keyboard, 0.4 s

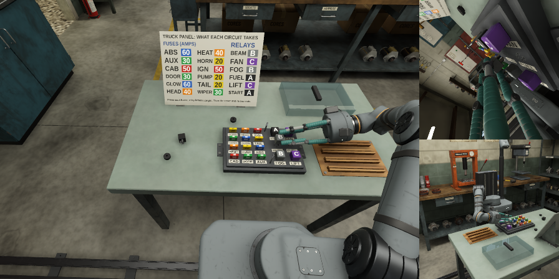R 263 557 426, -95 30 2, 30 95 -1, 32. Base. Head 2 54. Camera 647, 0 81 59, 100 0 0

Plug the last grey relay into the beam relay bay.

> a1 f6 x9
